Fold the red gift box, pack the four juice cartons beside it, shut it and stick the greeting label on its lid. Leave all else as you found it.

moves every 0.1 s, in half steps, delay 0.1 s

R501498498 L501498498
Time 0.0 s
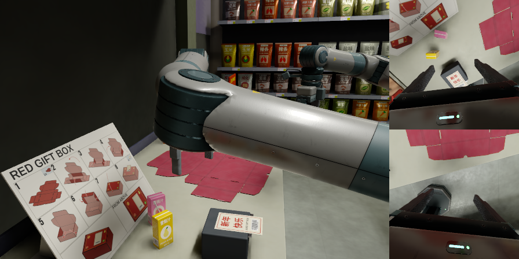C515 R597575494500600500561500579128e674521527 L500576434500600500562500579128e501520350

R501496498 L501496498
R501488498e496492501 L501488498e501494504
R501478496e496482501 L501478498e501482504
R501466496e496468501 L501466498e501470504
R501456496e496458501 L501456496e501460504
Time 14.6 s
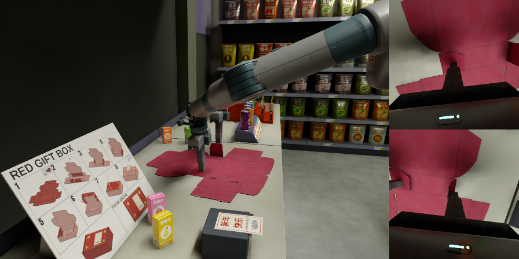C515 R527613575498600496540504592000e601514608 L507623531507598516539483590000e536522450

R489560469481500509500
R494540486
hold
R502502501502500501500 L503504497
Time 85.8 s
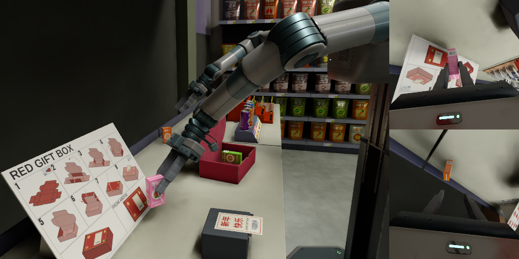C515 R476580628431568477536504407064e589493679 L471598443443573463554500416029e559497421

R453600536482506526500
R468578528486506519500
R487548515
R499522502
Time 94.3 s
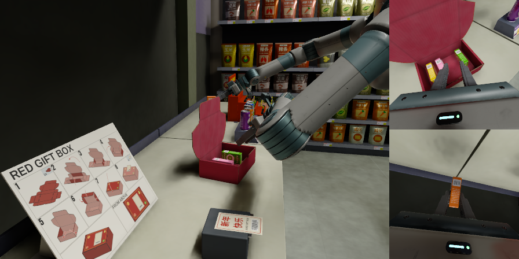C515 R521574658415553507491500400029e656502647 L548594538452568555575500566036e554551419

hold
hold
hold
hold
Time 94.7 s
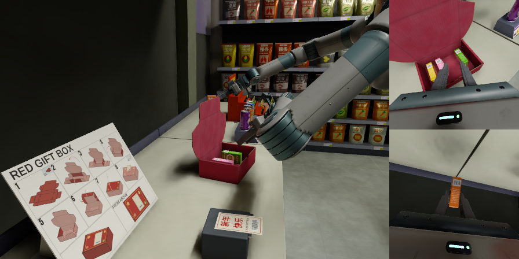C515 R522573657415553507491500400029e656502647 L548593537452568555575500566036e554551419

hold
hold
hold
hold
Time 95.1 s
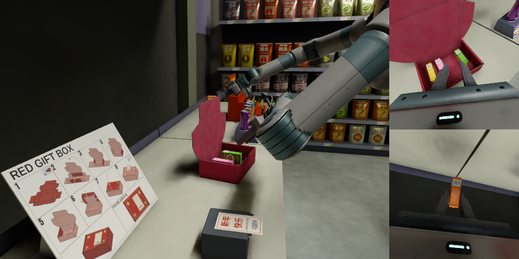C515 R521574657415553507491500400029e656502647 L548594537452568555575500566036e554551419

R497466455516492495500 L478496456491492476500
R491436415533482487500 L457492415481484452500
R486408383545476483500e474446502 L438484382475480444500e447406429
R484398369550474480500e458430500 L436482369474482448500e452400424
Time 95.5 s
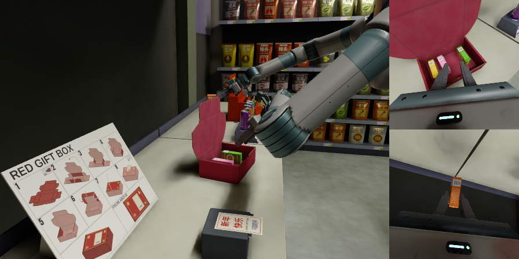C515 R521570652417554508495507400029e657501647 L545594532457575550573496569036e552547416

R487398368550472480500e445424493 L435484365471484458500e462406425
R490402371553472479500e437422489 L435484367471486464500e471414430
R499406370555466479500e432418483 L436484369472486462500
R506412366557460478500 L434484368476482455500
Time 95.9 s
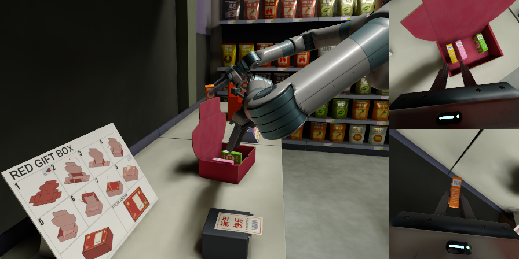C515 R518554631422561513512535407029e650489647 L534591510476591534563489577036e545531403

R523424360561450479500 L435482371481476446500
R538440359563442478500 L439480380485472441500
R559464363563434478500e464424480 L459484418491478455500
R575488373562426477500e474428482 L480488456
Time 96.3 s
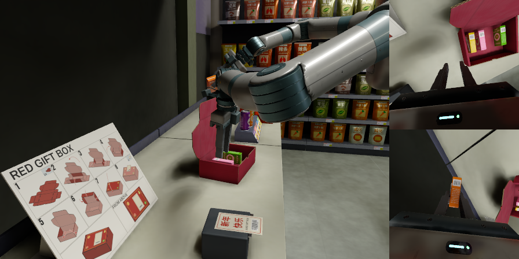C515 R520541609425565515539561431029e641476644 L522589489499598521549482585036e544520392

R594514387559420479500e491442489
R604534396555416477500e498452493
R604552402553416477500e487460488
R595566404554418475500e467478479
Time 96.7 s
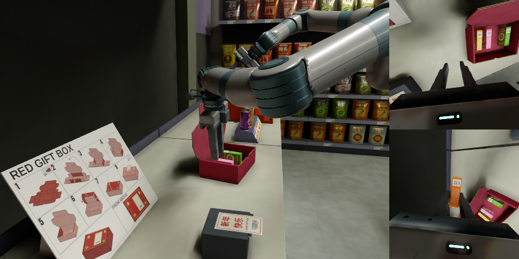C515 R534541589429570507568571479029e638466642 L519588484509598519543479588036e544518391

R575580402556420474500e435494465
R552594399559422472500e402516446
R523606400561428473500e367528421
R499616401562434475500
